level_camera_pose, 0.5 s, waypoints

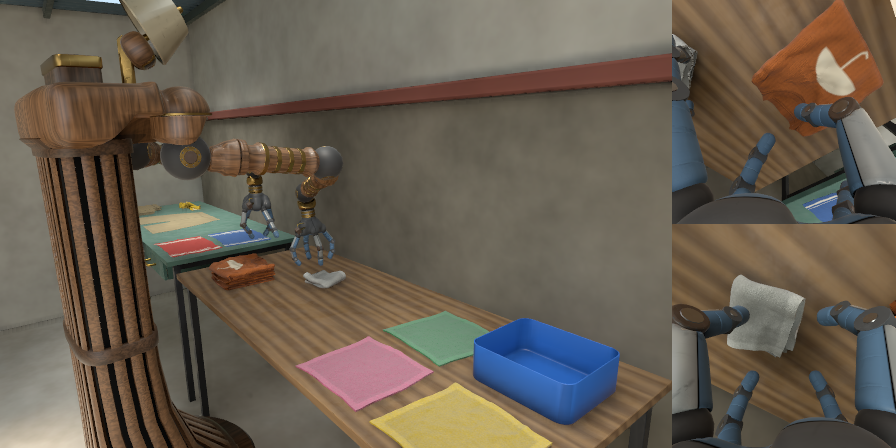R -111 550 1813, 9 99 -5, -39 9 92, 122, tips 0 -72 179, 69 0 179, 0 70 179, -69 0 178. L -352 450 1883, 0 100 0, -77 0 -64, 45, tips 0 32 179, 146 0 158, 0 -32 179, -146 0 157. Base. Camera 649, -1 22 98, 100 4 0
R472637703509599495461509592122t500500500i500500500m500500500r500500500 L412613721500600500423500436045t500500500i500500500m500500500r500500500 B500500500

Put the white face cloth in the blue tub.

R472639704511599493471510595105t500509500i491500500m500491500r509500500 Lt500499500i499500500m500501500
